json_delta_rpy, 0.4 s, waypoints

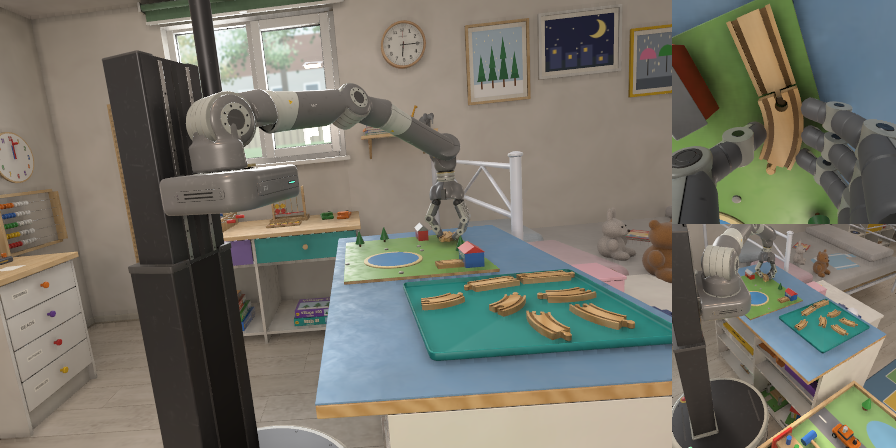R 474 627 823, 0 0 -100, 100 -9 0, 36, tips 0 -30 176, 30 25 178, 0 28 178, -30 25 178. Base. Camera 591 -783 1121, -34 92 -17, 94 33 -10

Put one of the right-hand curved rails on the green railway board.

{"arm": {"position": {"x": 0.0, "y": 0.0, "z": -8.0}, "rotation": {"roll": -0.1, "pitch": -0.2, "yaw": 0.1}, "grip": 0.14, "thumb": {"thumb_x": 0.0, "thumb_y": 8.9, "thumb_z": -2.5}, "index": {"index_x": 0.0, "index_y": -4.2, "index_z": -1.0}, "middle": {"middle_x": 0.0, "middle_y": -3.9, "middle_z": -1.0}, "ring": {"ring_x": 0.0, "ring_y": -6.2, "ring_z": -1.6}}, "base": {"forward": -0.9, "left": 0.0, "turn_left": 0.0}}
